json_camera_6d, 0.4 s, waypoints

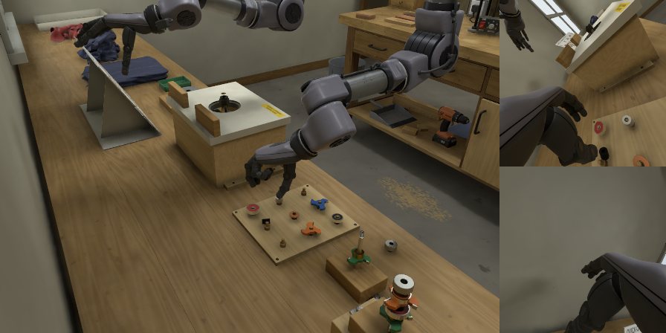R -346 -260 949, -55 79 28, -84 -51 -20, 96, tips 15 -12 123, 26 105 124, 5 106 125, -16 106 122, -40 102 103. L 41 46 913, -21 87 45, 81 41 -42, 51, tips 15 -14 124, 23 -80 126, 5 -80 125, -11 -40 66, -27 -38 59. Base. Camera 1463, -3 -85 -53
{"right": {"position": [-0.346, -0.260, 0.949], "rotation": [0.010, 0.343, -0.939, -0.836, -0.512, -0.196], "gripper": 0.096, "thumb": [0.015, -0.012, 0.123], "index": [0.026, 0.105, 0.124], "middle": [0.005, 0.106, 0.125], "ring": [-0.016, 0.106, 0.122], "little": [-0.040, 0.102, 0.103]}, "left": {"position": [0.041, 0.046, 0.913], "rotation": [0.548, -0.274, 0.790, 0.810, 0.409, -0.420], "gripper": 0.051, "thumb": [0.015, -0.014, 0.124], "index": [0.023, -0.080, 0.126], "middle": [0.005, -0.080, 0.125], "ring": [-0.011, -0.040, 0.066], "little": [-0.027, -0.038, 0.059]}, "base": [0.000, 0.000, 0.000]}

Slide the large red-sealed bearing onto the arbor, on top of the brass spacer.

{"right": {"position": [-0.346, -0.260, 0.949], "rotation": [0.011, 0.342, -0.940, -0.836, -0.512, -0.196], "gripper": 0.096, "thumb": [0.015, -0.012, 0.123], "index": [0.026, 0.105, 0.124], "middle": [0.005, 0.106, 0.125], "ring": [-0.016, 0.106, 0.122], "little": [-0.040, 0.102, 0.103]}, "left": {"position": [0.018, 0.069, 0.949], "rotation": [0.609, -0.185, 0.772, 0.747, 0.461, -0.479], "gripper": 0.050, "thumb": [0.015, -0.015, 0.124], "index": [0.024, -0.080, 0.126], "middle": [0.005, -0.079, 0.125], "ring": [-0.011, -0.040, 0.066], "little": [-0.027, -0.038, 0.059]}, "base": [0.000, 0.000, 0.000]}
